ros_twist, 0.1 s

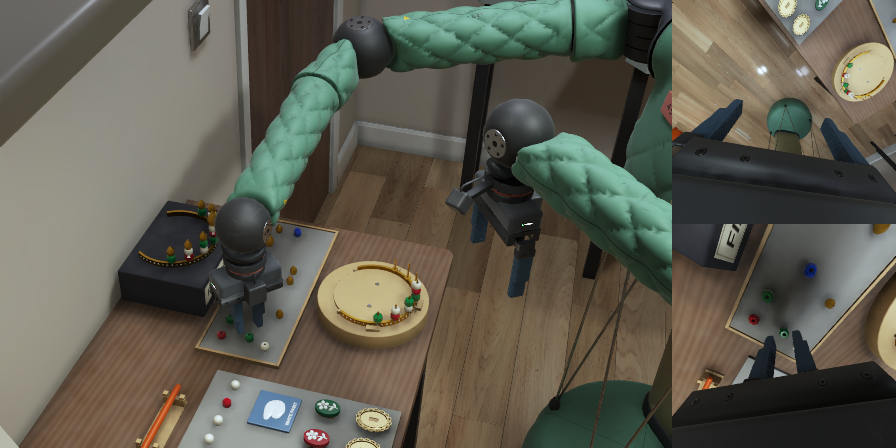R 910 -44 851, 0 0 -100, -98 -21 0, 24. L 607 206 1121, 0 0 -100, 0 -100 0, 110. Base. Camera 1145 1067 1948, -26 -74 -62, -95 31 3

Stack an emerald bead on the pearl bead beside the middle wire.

right_twist: {linear: {x: 0.010, y: 0.005, z: -0.072}, angular: {x: 0.00, y: 0.00, z: 0.00}}
right_gripper: {position: 0.024}
left_twist: {linear: {x: 0.000, y: 0.000, z: 0.000}, angular: {x: 0.00, y: 0.00, z: 0.00}}
left_gripper: {position: 0.110}
cmd_vel: {linear: {x: 0.000, y: 0.000}, angular: {z: 0.00}}
